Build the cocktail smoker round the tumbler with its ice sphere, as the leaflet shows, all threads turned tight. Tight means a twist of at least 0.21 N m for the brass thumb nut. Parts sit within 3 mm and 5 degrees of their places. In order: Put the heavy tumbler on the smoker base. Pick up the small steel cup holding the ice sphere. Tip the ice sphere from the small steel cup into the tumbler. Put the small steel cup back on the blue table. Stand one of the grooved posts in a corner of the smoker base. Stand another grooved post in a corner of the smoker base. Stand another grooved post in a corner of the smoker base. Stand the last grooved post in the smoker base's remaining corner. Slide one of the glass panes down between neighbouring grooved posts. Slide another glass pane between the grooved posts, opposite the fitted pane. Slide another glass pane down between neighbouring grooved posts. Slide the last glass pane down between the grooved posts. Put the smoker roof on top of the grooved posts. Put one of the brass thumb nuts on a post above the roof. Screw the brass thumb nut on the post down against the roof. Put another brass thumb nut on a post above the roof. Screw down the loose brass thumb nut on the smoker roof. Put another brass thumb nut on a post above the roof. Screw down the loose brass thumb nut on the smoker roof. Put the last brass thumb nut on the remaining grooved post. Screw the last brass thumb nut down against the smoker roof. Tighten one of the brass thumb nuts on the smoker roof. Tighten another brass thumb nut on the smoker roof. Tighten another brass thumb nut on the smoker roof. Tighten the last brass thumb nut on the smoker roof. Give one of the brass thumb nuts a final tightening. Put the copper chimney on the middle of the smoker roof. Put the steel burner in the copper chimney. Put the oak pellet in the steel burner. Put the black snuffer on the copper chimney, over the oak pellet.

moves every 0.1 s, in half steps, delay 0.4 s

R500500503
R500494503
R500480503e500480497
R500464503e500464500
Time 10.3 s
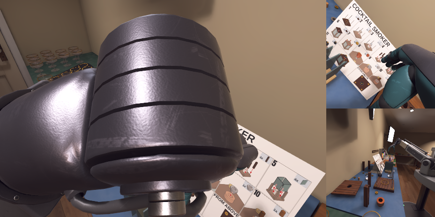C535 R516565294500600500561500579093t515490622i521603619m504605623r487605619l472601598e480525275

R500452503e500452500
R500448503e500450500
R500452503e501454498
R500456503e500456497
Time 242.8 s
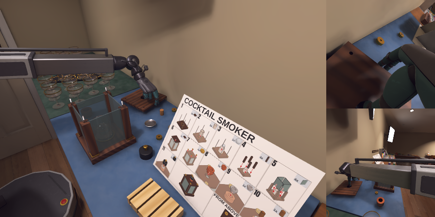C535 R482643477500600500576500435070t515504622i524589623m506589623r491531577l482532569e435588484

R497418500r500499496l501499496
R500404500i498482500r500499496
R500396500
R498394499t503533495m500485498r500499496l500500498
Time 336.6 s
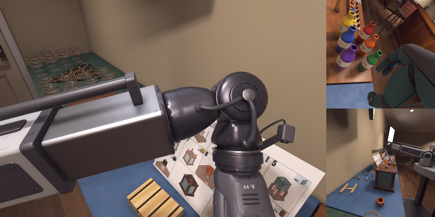C535 R532587276497600497505498400044t515518622i523577623m506577623r491531578l481532571e503541301

hold
hold
hold
hold
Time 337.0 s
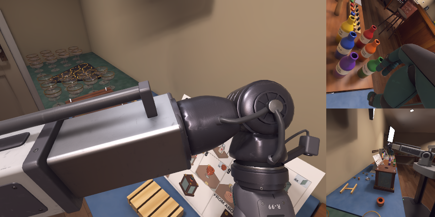C535 R535587271497600497505498400044t515518622i523577623m506577623r491531578l481532571e507541296

hold
R500476507500498500500
R498454516500492500500
R495452539497482500500
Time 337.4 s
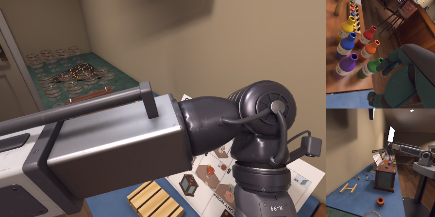C535 R535587271497600497505498400044t515518622i523577623m506577623r491531578l481532571e507541296

R494462561497472500500
R492478574497466500500
R489492577497464500500
R491500578497462500500
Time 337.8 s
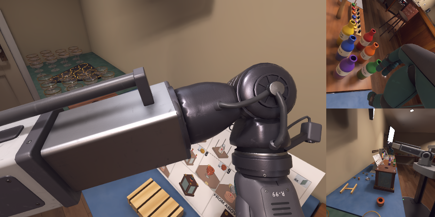C535 R535580275497600497511497401044t515518622i523577623m506577623r491531578l481532571e505535299

R491500578497462500500
R491500578497462500500
R491500578497462500500
R492500577499464502500
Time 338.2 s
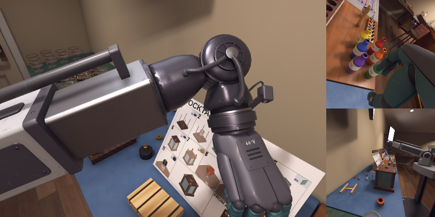C535 R533577291498600494537495407044t515518622i523577623m506577623r491531578l481532571e496534311

R491500578499462502500
R490500576497462500500
R490500576497464500500
R491500578499464502500
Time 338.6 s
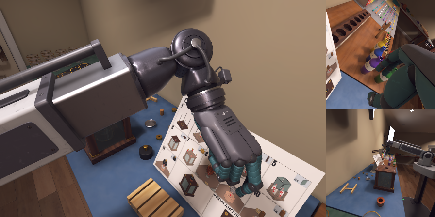C535 R530577308500600491562493422044t515518622i523577623m506577623r491531578l481532571e488534322

R491500578499462502500
R492500577497462500500
R492500577498462499500
R492500577498462499500
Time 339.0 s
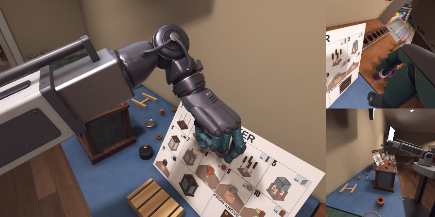C535 R528576324502599488581492442044t515518622i523577623m506577623r491531578l481532571e481534331

R489500577498462499500
R490500576500464500500
R490500576499464502500
R492500577497462500500
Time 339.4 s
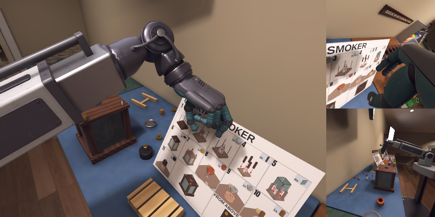C535 R526576341506599487594490469044t515518622i523577623m506577623r491531578l481532571e475535339

R492500577498462499500
R492500574500462497500
R490500576500462497500
R492500577500462500500
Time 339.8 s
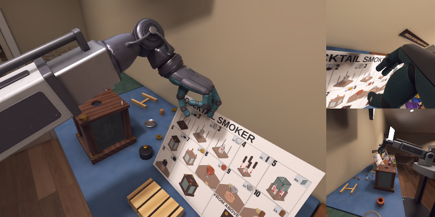C535 R524576358509599487599490496044t515518622i523577623m506577623r491531578l481532571e472535347

R492500577500462500500
R492500577498462499500
R490500576500462497500
R492500574501462498500
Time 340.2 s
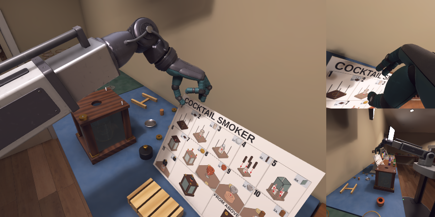C535 R521576375514598489596489525044t515518622i523577623m506577623r491531578l481532571e470535353

R492500574501462498500
R493500575501464498500
R493500575501464498500
R492500574500462497500
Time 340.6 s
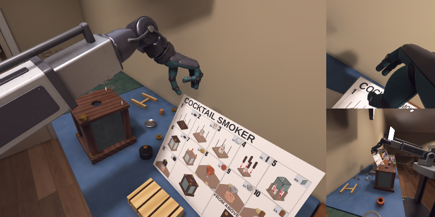C535 R519576392518598493585488551044t515518622i523577623m506577623r491531578l481532571e471535360

R492500574500462497500
R493502575501462498500
R493506575501462498500
R493510575501462498500
